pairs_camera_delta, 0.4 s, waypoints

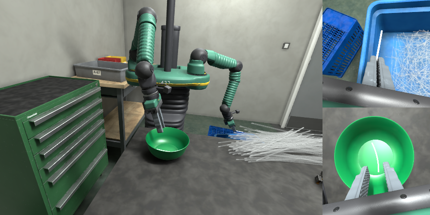R -2 90 748, 25 91 33, -20 38 -90, 30. L 609 185 1397, 50 67 54, -4 64 -76, 3. Base. Camera 1310, 4 -92 -39

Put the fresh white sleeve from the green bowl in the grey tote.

R: position x=+9 y=+39 z=+13 grip=-3 | L: position x=-15 y=+48 z=+24 rotation rx=+0.2 ry=-1.5 rz=+3.4 grip=-3 | base forward=+0 left=+0 turn_left=+0.0
